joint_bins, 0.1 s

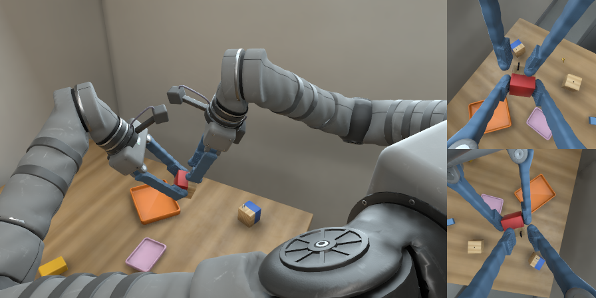R joints 64 1 -62 105 100 -140 80, 484 119 199, 35 18 -92, 80 -57 18, 22. L joints 57 47 -52 98 -109 104 -113, 498 154 167, -16 -60 -78, -84 50 -21, 38. Camera -35 401 672, 68 -45 -58, -54 -84 3

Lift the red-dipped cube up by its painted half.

128 128 128 128 128 128 128 45 128 128 128 128 128 128 128 1
